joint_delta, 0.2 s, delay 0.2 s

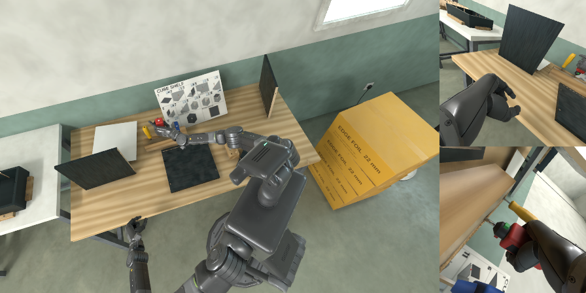R joints 53 17 -67 43 -61 -30 34, 753 -243 918, 78 -63 -5, 63 78 -2, 2, tips 16 32 121, 22 54 124, 5 44 119, -12 49 121, -28 99 105. L joints 39 64 -74 92 14 4 117, 486 249 855, 17 -80 -58, -98 -21 0, 9, tips 15 -30 125, 15 -63 126, 7 -44 74, -10 -40 66, -21 -39 60. Torso joints 357. Base. Camera -9 274 2033, 28 -43 -86, -85 -52 -2

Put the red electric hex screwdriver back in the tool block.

R500500500500503502497510t500494500i500509500m500511502r500507499l499505497 L500500500500500500500501i500500500m500500500r500500500l500500500 B500500500
